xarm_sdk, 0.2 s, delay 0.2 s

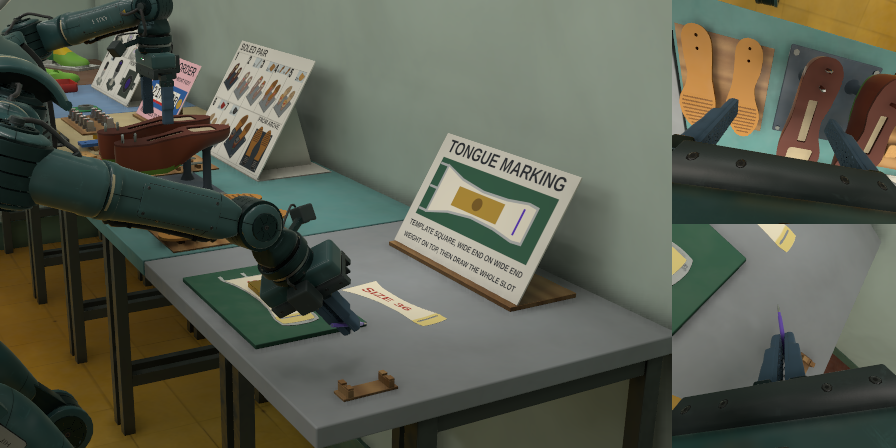R 410 -532 65, 65 0 -76, 61 -58 53, 4. L 427 273 205, 0 0 -100, 0 100 0, 110. Base. Camera -181 -1582 582, 46 84 -30, 88 -48 1
right.set_servo_cartesian([410.4, -531.8, 64.6, 145.1, -22.4, 61.3])
right.set_gripper_position(32)
left.set_servo_cartesian([426.9, 273.2, 205.3, -180.0, 0.0, -180.0])
left.set_gripper_position(850)
base.move(0.0, 0.0, 0.0)

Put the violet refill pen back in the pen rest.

right.set_servo_cartesian([398.3, -580.0, 48.5, 161.2, -43.4, 26.4])
right.set_gripper_position(0)
base.move(-0.1, -0.2, 0.0)
